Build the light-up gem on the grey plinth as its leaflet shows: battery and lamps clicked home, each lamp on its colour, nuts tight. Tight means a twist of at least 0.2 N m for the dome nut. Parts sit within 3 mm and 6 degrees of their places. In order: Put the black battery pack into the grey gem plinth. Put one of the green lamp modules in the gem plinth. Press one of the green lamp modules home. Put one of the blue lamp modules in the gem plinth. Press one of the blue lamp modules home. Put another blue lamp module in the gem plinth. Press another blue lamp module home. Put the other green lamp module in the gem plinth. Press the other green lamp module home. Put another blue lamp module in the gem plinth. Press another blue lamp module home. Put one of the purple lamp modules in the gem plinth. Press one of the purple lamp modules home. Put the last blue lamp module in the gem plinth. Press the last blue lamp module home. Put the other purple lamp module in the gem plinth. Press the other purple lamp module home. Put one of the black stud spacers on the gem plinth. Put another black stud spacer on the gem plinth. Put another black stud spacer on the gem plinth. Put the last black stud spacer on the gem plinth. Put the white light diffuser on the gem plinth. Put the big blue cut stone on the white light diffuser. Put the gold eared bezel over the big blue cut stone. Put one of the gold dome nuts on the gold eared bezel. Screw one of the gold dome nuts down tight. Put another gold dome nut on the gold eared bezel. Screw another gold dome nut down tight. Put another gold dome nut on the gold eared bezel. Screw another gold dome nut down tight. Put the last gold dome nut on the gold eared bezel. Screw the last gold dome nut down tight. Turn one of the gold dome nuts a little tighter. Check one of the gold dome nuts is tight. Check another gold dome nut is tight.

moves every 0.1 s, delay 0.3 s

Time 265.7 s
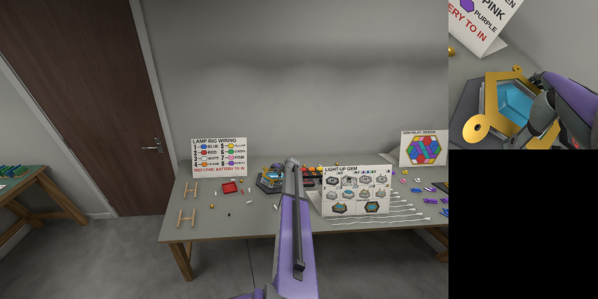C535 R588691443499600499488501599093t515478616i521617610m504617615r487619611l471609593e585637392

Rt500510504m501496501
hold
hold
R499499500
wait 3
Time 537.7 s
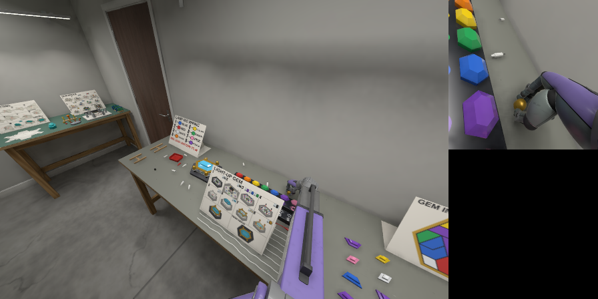C535 R608705419500600500492500600019t515530621i524563623m507564622r491531575l483531565e601651371

R494444509500489500500r500499496
R494443510500488500500t502511497r500499496l500500498
R494444510500488500500r500500496l500500498
R495447509500488500500m499495499r500500496
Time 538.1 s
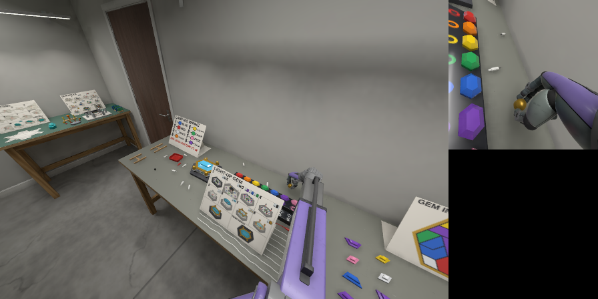C535 R607688422500600500482500598018t515530621i524563623m507564622r491529570l484530560e602638373

R495454508500490501500r500500496l500501499
R496467505500493501500
R498481503500496501500r500500496
R499491501500498500500
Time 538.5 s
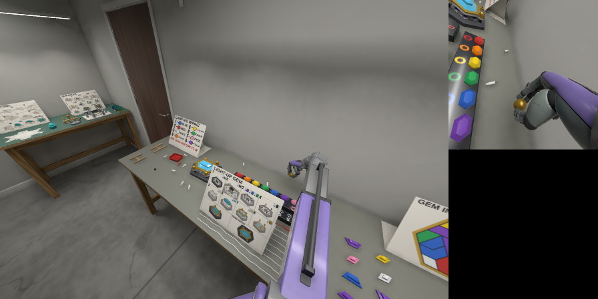C535 R605667425501600500467500594018t515530621i524563623m506563622r492529567l483530557e604620378

hold
hold
hold
hold
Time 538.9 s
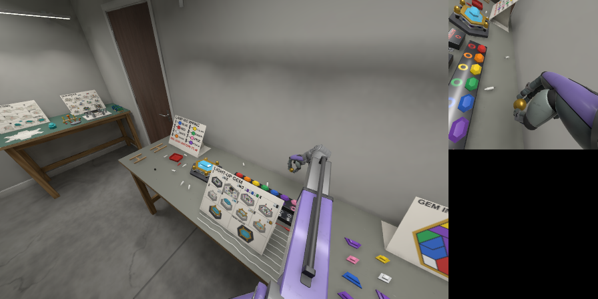C535 R604660427500600500462500592018t515530621i524563623m506563623r492529564l483531556e605612381

hold
B502503500
B506508500
B511513500
B515519500
B519525499
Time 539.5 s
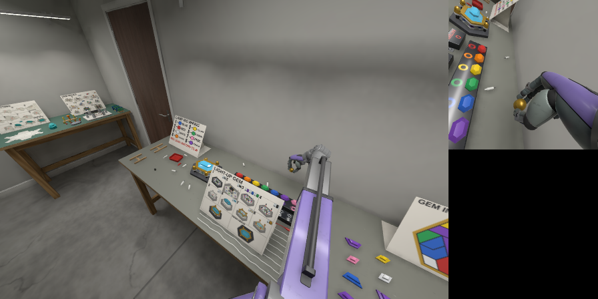C535 R604660427500600500462500592018t515530621i524563623m506563623r492529564l483531556e605612381

B524530499
B528535500
B531540500
B534543499
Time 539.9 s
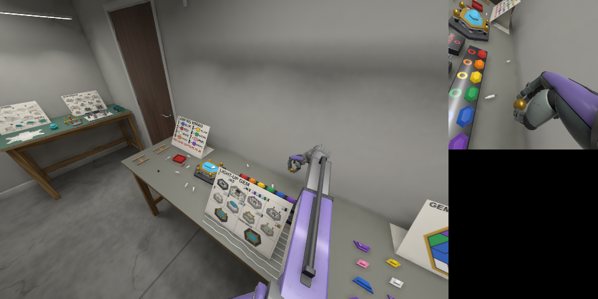C535 R604660427500600500462500592018t515530621i524563623m506563623r492529564l483531556e606612380

B538548499
B541551499
B543554499
B544556499
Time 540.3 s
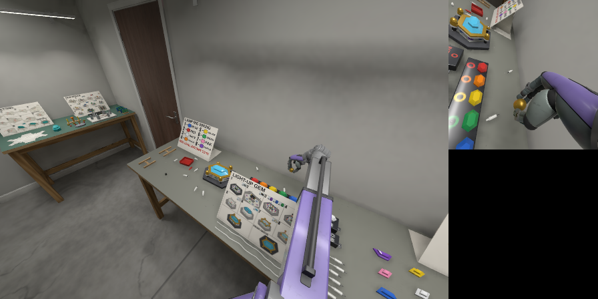C535 R604660427500600500462500593018t515530621i524563623m506563623r492529564l483531556e608612380

B545557499
B546559499
B546559499
B547559499
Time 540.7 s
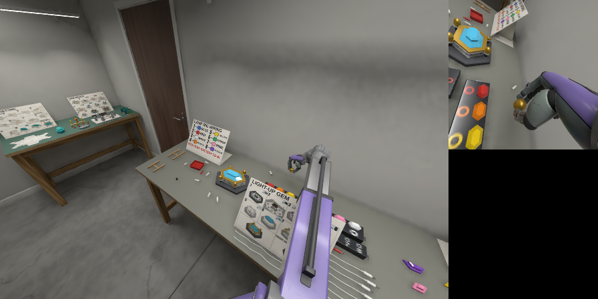C535 R604660427500600500462500592018t515530621i524563623m506563623r492529564l483531556e608612379

B547559499
B545556499
B543555499
B541552500
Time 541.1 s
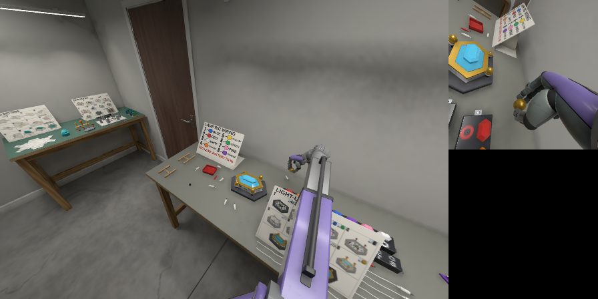C535 R604660427500600500462500593018t515530621i524563623m506563623r492529564l483531556e609612379

B540550500
B537546499
B534543499
B530539499
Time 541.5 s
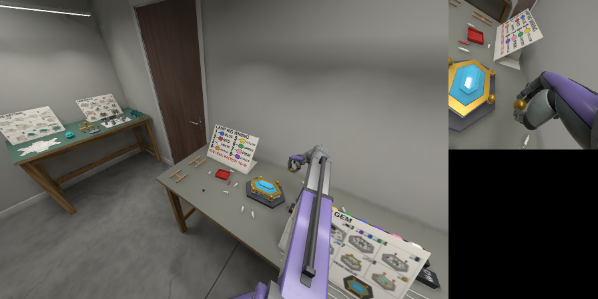C535 R604660427500600500462500593018t515530621i524563623m506563623r492529564l483531556e608612379

B526533500
B522529500
B518523500
B514518499
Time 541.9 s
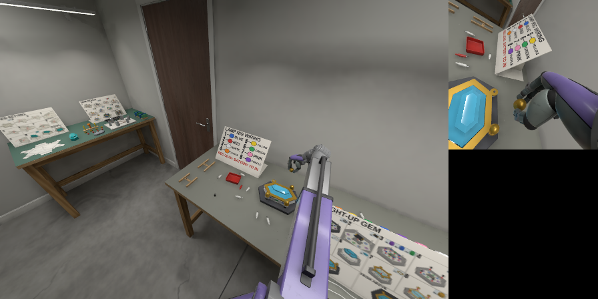C535 R604660427500600500462500593018t515530621i524563623m506563623r492529564l483531556e606612380

B510512499
B505506500
hold
hold
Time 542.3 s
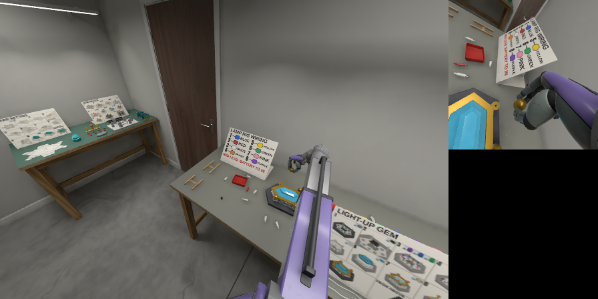C535 R604660427500600500462500593018t515530621i524563623m506563623r492529564l483531556e605612381

Rt500511497i498493499
hold
hold
hold
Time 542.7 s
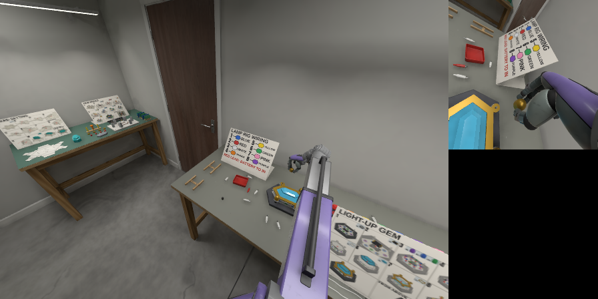C535 R604660427500600500462500593018t515530621i524563623m506563623r492529564l483531556e605612381

R499500499
R498505500500499500500
R496513501500497500500t502512496
R492525503500494500500
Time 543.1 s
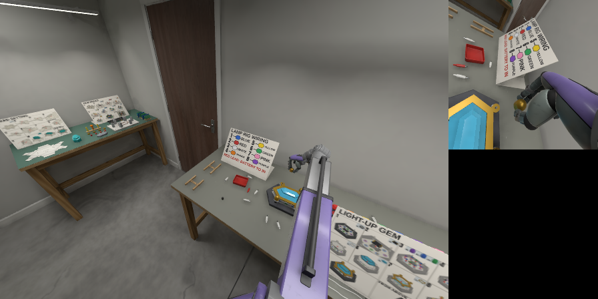C535 R604660427500600500462500593018t514529622i523562623m506563623r492529564l483531556e605612381

R489536505500492500500
R488544505500491500500
R490544504500492500500
R493534502
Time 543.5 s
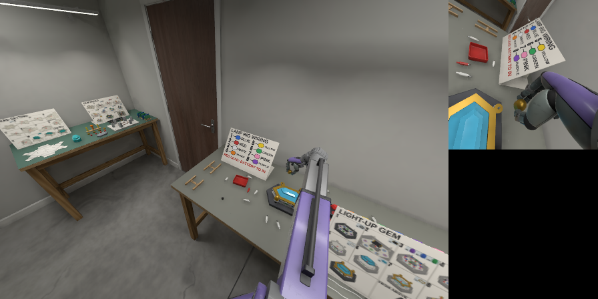C535 R602667428500600500457500590018t514529622i523562623m506563623r492529564l483531556e605616382

R496522501500498500500
R498510500
hold
hold
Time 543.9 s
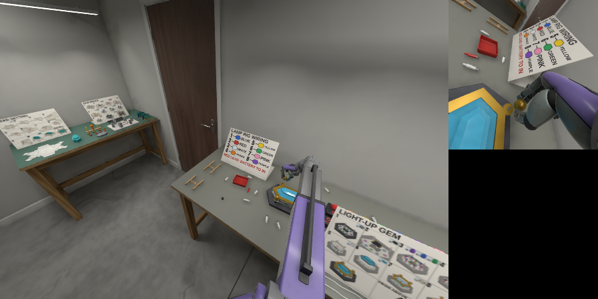C535 R598682429500600500450500586018t514529622i523562623m506563623r492529564l483531556e604630385

R500499499
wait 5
R498505498
R497511496501499500500
R497513496
R498510497
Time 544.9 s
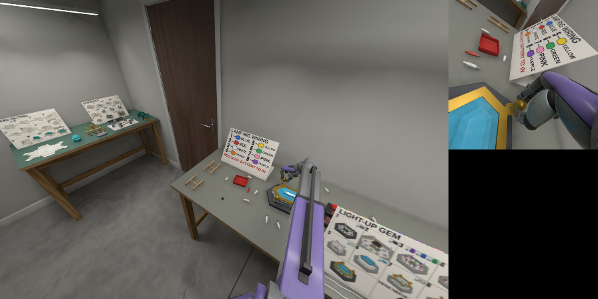C535 R598684429500600500449500586018t514529622i523562623m506563623r492529564l483531556e603632385

R499507499
R499506500
R500504500t503512496
hold
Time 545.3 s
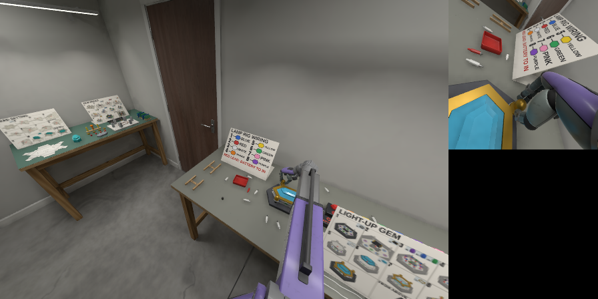C535 R597689428500600500449500586018t514529622i523562623m506563623r492529564l483531556e603636384

hold
hold
hold
R499499499
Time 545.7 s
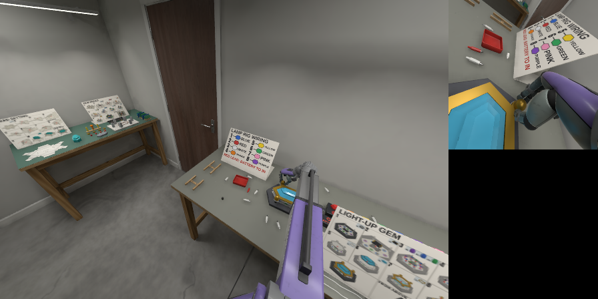C535 R597691428500600500449500586018t515529621i523562623m506563623r492529564l483531556e603638384

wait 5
R499499499500503500500t503515495i499493498m500495497
R499499499500509500500m500494497
R499499499500526500500
R499499499500544500500
R499499499500555500500m500494498
R499499499501557500500
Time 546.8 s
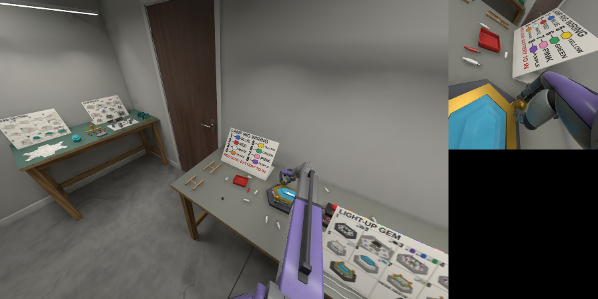C535 R597691428500600500455500590017t515530621i523562623m506563622r492529564l483531556e602638384

R499498499501557499500
R499498499500557499500
R499498499500558499500t501512496i499492498m500491497
R500499499500558499500
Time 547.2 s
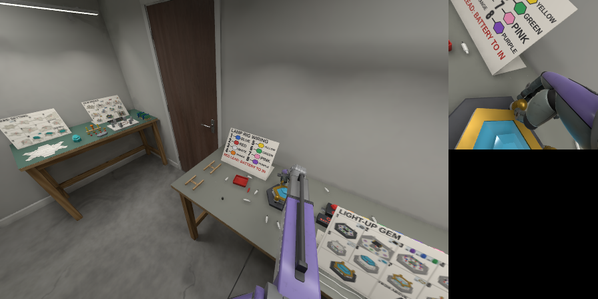C535 R597691428499600500524500597017t515531621i523562623m506564623r492529564l483531556e587638378

R500499499500558499500
R500499499500558499500
R500498499499558500500
R500498498499559500500
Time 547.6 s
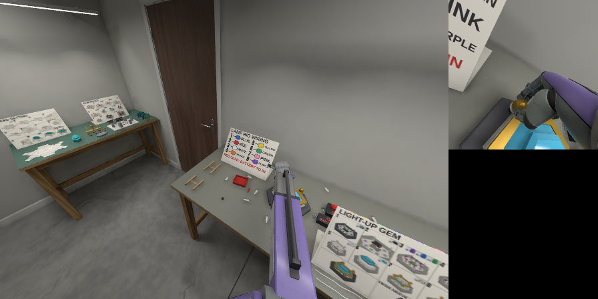C535 R597691428499600501584501554017t516532621i524563623m507565623r492529564l483531556e571638384

R499499498499558500500
R499499498499558500500
R499498498499558501500
R499498498499555501500
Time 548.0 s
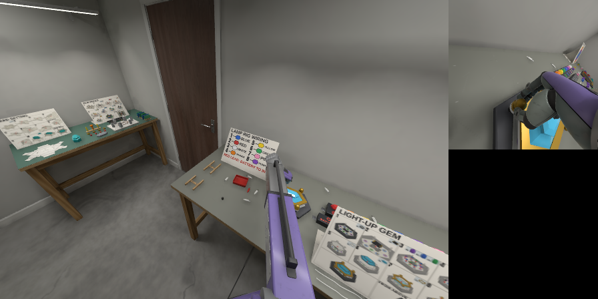C535 R597691428500600502598501481017t516532621i524563623m507565623r492529564l483531556e564638402

R499498498498537501500t498511496i498491498
R498498499498517501500
hold
hold
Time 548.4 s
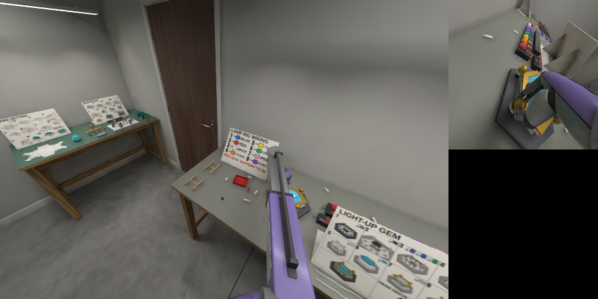C535 R597691428501600502560501420017t517531621i524563623m507564623r492529564l483531556e570638421

R498500498500497500500t498509497i499494499m500494498r500500499
R498501498500491500500t499503499i500498499m500498499l500500501
R498501499500474500500t500499500i500501500m500501500r499500500l499500500
R499501499500456500500r499500500l501500500
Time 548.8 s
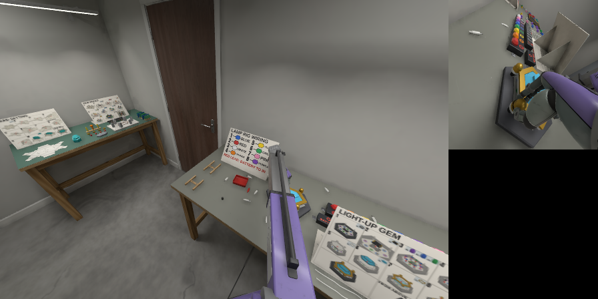C535 R597691428500600500554500416017t517531621i524563623m507564623r492529564l483531556e573638425

R499500499500445500500t499499500i500501500m500501500r500500499l501500500
R499499499501442500500m500501500r501500500l501500500
R499499499501442500500t500497500i500504500m500503500
R500499499501442499500i500505500m500503500
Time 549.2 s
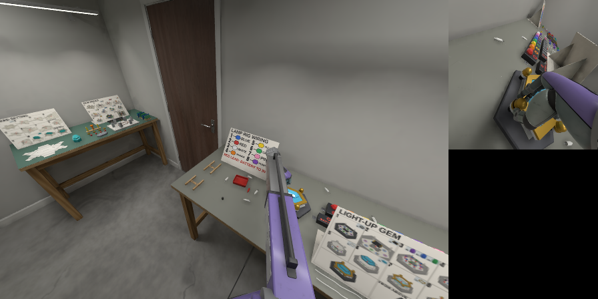C535 R597691428500600500582500443021t517529621i524565623m507565623r491529564l482531556e569639419

R500499499501441499500t500498500i499502499
R500499498501441499500i500501499r499500503l500500502
R500498498501441499500t499499500i500500499r500499505l500500508
R501498498502442499500r500499505
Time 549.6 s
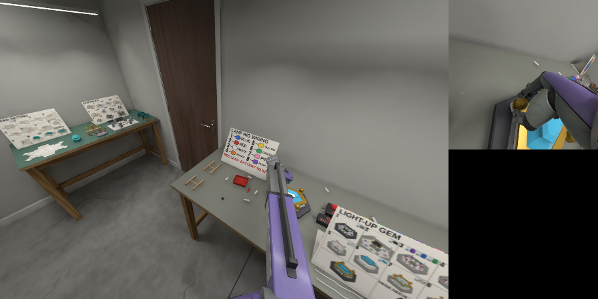C535 R597692429499600500599501515027t517527621i524569624m507569623r492529564l483531556e565638399

R502498499502442500500r500500505l500501509
R502498499502442500500t499499501r499503506l500501505
R502498500501442500500r499503505
R502498500501442500500r499502504l500501502
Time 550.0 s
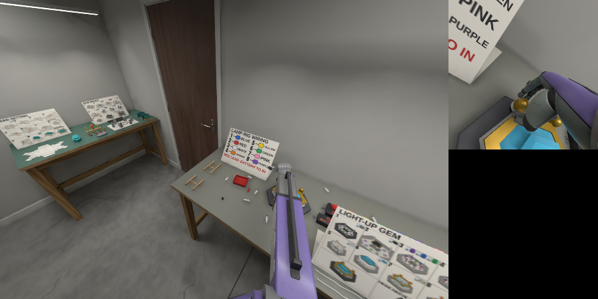C535 R597692428500600499560501580028t516526621i524569623m507569623r492528570l482531562e573638382

R502498500501441501500t499500500l500501502
R502498500501441501500l500500502
R502499500501441501500
R501499500501442501500l500500502
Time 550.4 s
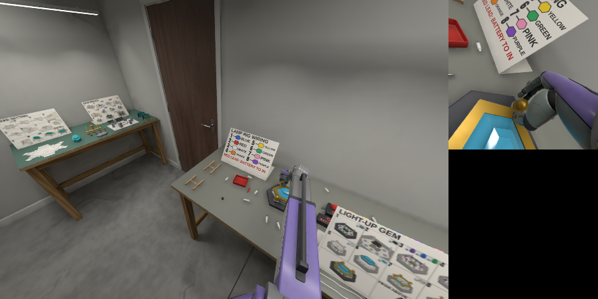C535 R597692428501600499489501599029t516526622i524569623m507570623r491531576l482532567e590638379

R501499500500442501500
R500498500500445501500
R501499500500463501500r500501500l500500502
hold
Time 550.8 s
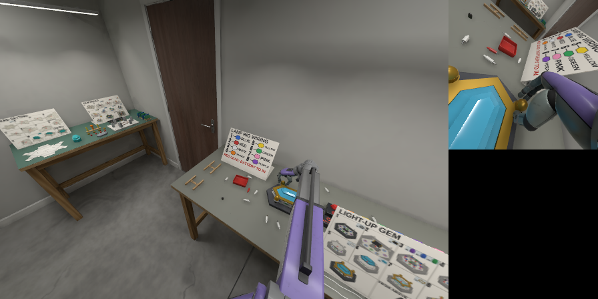C535 R597691428501600501423500563028t515526622i524569623m507570623r491531577l482532569e607639389

R500499499499496500500
hold
Rr500499500
Rt500504500i500499500m500496500
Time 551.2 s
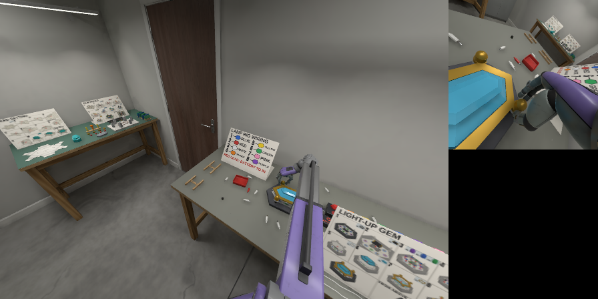C535 R597691428500600501403500526028t515526622i524569623m507570623r491532578l482532570e613639402

R500499500500501500500t500505500i500495500m500495500
Rt500505500i500492500m500495500r500500499
Rt500499500m500495500
R500499499501502500500t500499500m500495500
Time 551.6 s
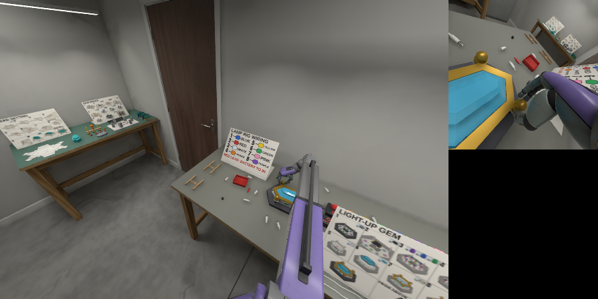C535 R597691428500600500403500526026t515527622i524569623m507568623r491531579l482532570e613639403

R500499499501503500500t500504499i499500500m500498499
R500499499500515500500t500512497i499498499m499497498r500499497l501500499
R500499499500534500500t501515496i499494499m499494497r500499496l502499496
R499499499500550500500t501511497i499495499
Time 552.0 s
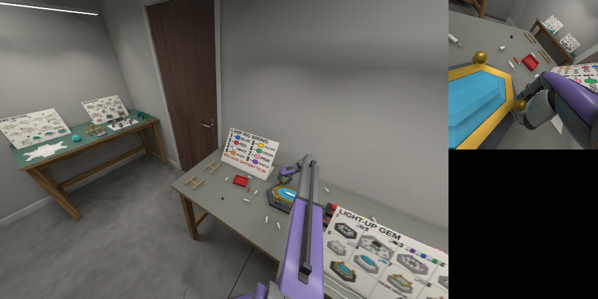C535 R597691428500600501404500528021t515527622i524563623m507563624r491531578l482532570e613639402

R499499499500556500500t502511497i499494499r500499496l502500496
R499499499501558500500t502513496i499493499m500494498r500499496l502500496
R499499499501559500500t503515495i499493498m500493497r500499496l501499496
R499499498501558500500r500499496l501499496
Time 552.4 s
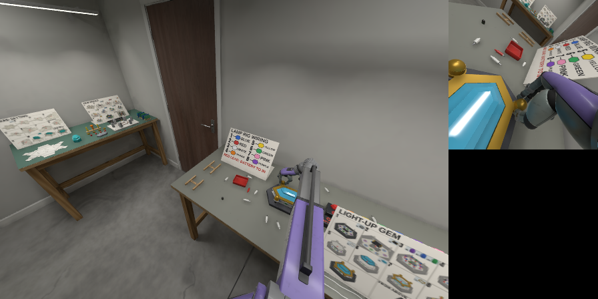C535 R597691429500600500426500568018t514530622i524563623m506563623r491531575l483531566e609639393

R499499499501558500500r500499496l500499496
R499499499501558499500i498492498m500492497r500499496
R498499499500557499500r500499496l500501498
R498499499500558499500r500500496
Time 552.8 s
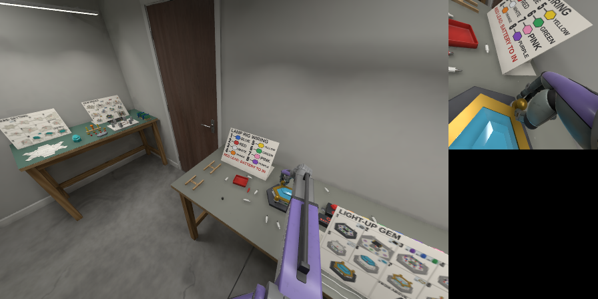C535 R597692428499600499495501600017t514531622i524563623m506563623r491529571l484530561e594638380

R499499500500558499500t504513496i498490498r500500496l501501499
R499499500500558499500
R499499500500558499500r500500496l500500499
R499499500499558499500
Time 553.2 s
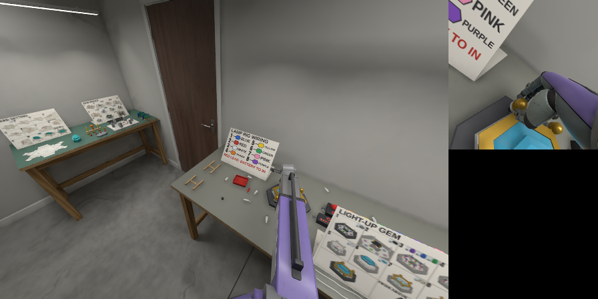C535 R597692428499600500558501582017t514531622i524563623m506564623r492528568l483530558e577638380

R499499500499558499500
R499499500499558500500
R499499499499558500500
R499499499499558501500
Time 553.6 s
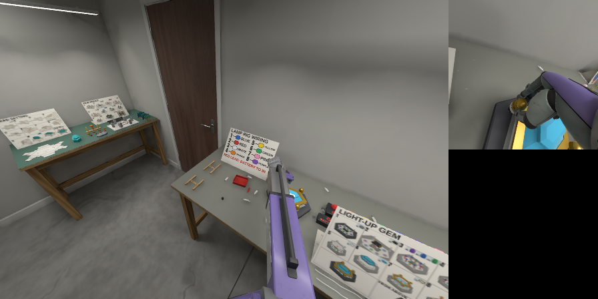C535 R598692428499600501600501509017t515531622i524563623m506563623r492529565l483531556e566639394

R499499500498558501500
R499498500498547501500
R499498500498527500500
hold
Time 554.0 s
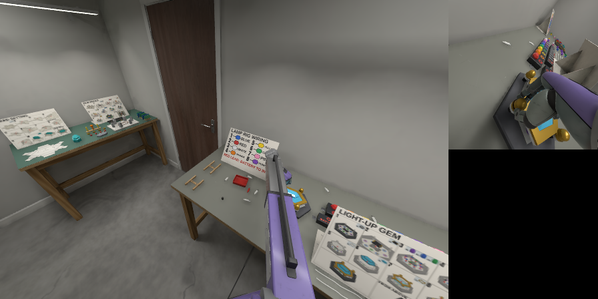C535 R597692428500600502578501438017t516531622i524563623m506563623r492529565l483531556e567639415

hold
R499498500500500501500
hold
hold
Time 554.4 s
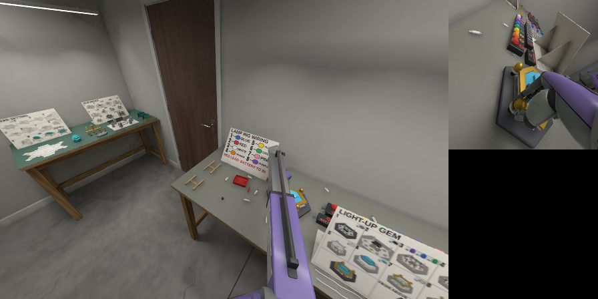C535 R597691428501600500554500416017t516531622i524563623m506563623r492529565l483531556e573639425

R499499499500497500500t501511496i499493498m500495498
R499499499500491500500t500504499i500498500m500498500r500500499
R499499500500474500500t500499500i500501500m500501500r500501500
R499499500500457500500r499500500
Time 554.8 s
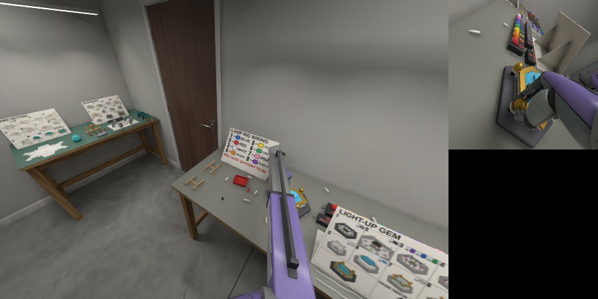C535 R597691428500600501554500416017t516531622i524563623m506563623r492529565l483531556e574639425

R499499499500445500500t500499500i499501500m500501500r500500499
R500499499500442499500t500499500r500500499
R500499499500441499500t500497500i500502500m500502500
R499499499501441499500t500495500i500508500m500505500r500500503l500500503
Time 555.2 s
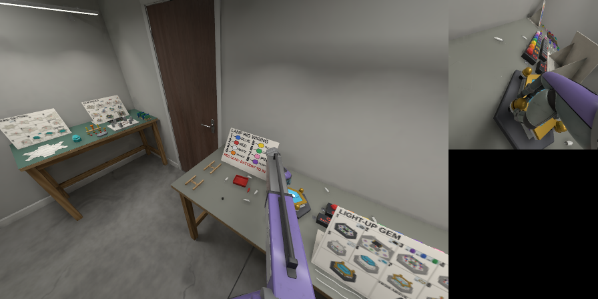C535 R597691428499600500582501442021t516529622i524565623m506565623r491529565l483531556e569639419

R499499499501442499500t499497500i500508500m500506499r500499505l500500509
R500498498501442500500i500503499r500502509l500500507
R500498498501442500500i500498499m500501500l500501509
R501498498502442500500m500499501r500502505
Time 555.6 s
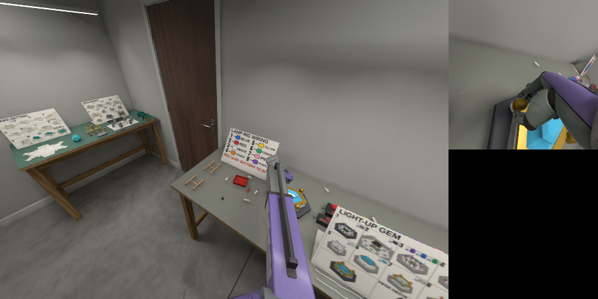C535 R597692429500600500599501516029t516526622i524570624m506569623r492529567l483531558e565639399

R501499499502442500500m500498500l500501505
R502499499501442500500m500499500r499501503
R502499499501442500500l500501502
R502498500502443500500l500501502
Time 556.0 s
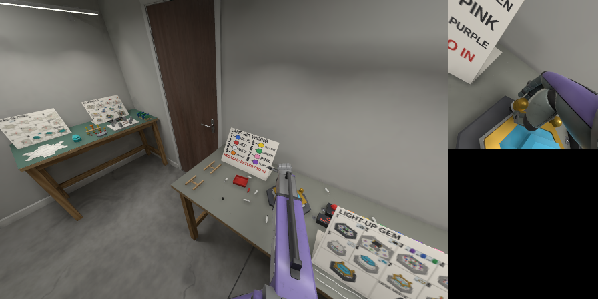C535 R597692428500600499560501580030t515525622i524570623m506571623r492531576l483531567e573638382

R502498500501442501500l500501502
R501499500501441501500
R501499500500441501500
R500499500500442501500
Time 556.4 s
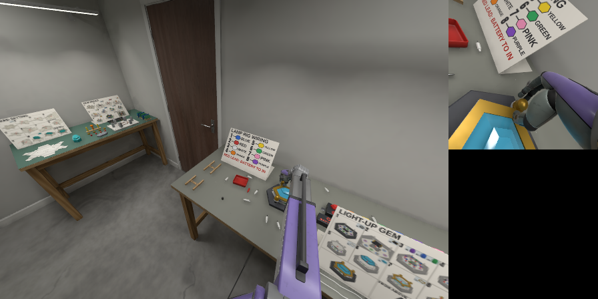C535 R597691428501600500489501599029t515525622i524570623m506570623r491532578l482532569e590638378

R501499500500442501500
R500499500500445501500
R501499500499463501500
R500498499499483501500
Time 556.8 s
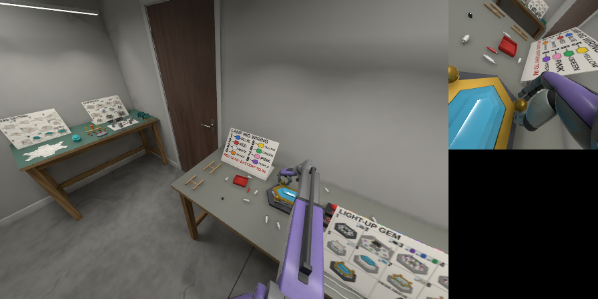C535 R597691428501600501423501563029t515525622i524570623m506570623r491532579l482532570e607638389

R500498499499496501500
hold
hold
Rt500504500i500498500m500497500
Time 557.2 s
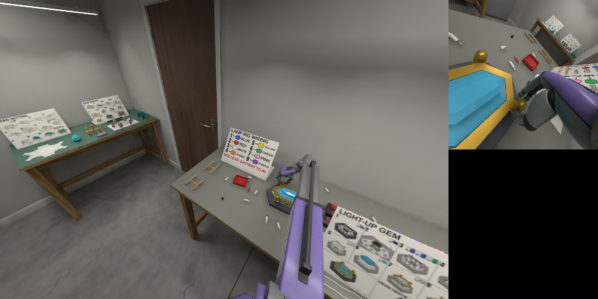C535 R597691428500600501403500526029t515525622i524570623m506570623r491532579l482532570e613639402

R499500499500501500500t500505500i500494500m500495500
Rt500505500i500491500m500495500
R500499499500501500500t500500499i500496500m500495500
R500499499500502500500t500500499i500496500m500495500
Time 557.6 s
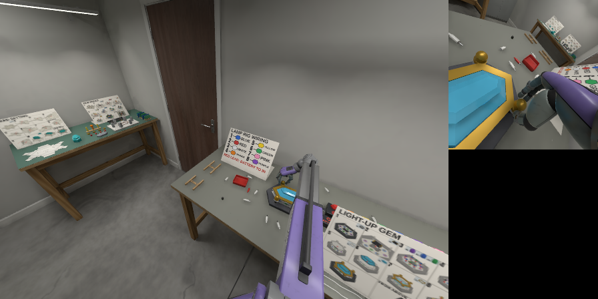C535 R597691428500600500403500526026t515527622i524569623m506568623r491532579l482532570e613639403

R500499499500507500500t501505499i500499500m500499500
R499499499500525500500t501511497i499496499m500497498r500499496l501500498
R500499499500543500500t502513497i499496499m500497498l501499496
R499499499501554500500i499495499m500496498r500499496l502499496
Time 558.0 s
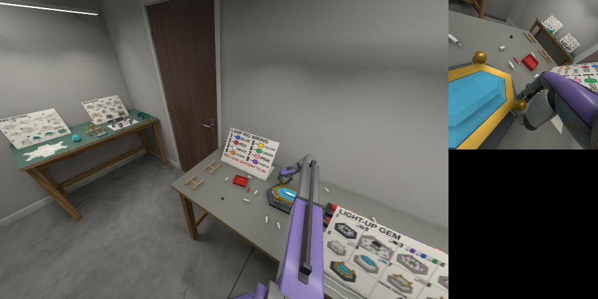C535 R597691428500600500404500528021t515527622i524563623m506563623r491532579l482532570e613639402

R499499499501558500500t503513496i499494498m500496498r500499496l502499496
R499499499501559500500t503514496i499493499m500495498r500499496l502500496
R499499499501559500500t503515495i499493498r500499496l501499496
R499498499501558500500m500494498r500499496l501499496
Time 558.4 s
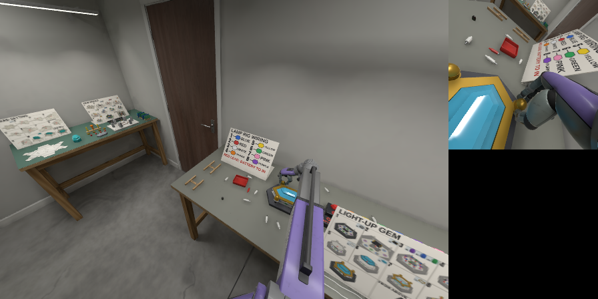C535 R597692429500600500433500574018t514530622i524563623m506563622r491531575l483531566e608639391

R498499499501558499500i499492498r500499496l500499496
R498499499501557499500r500499496
R498498499500558499500t504513496r500499496
R498498500500558499500m499493497r500500496l500501499
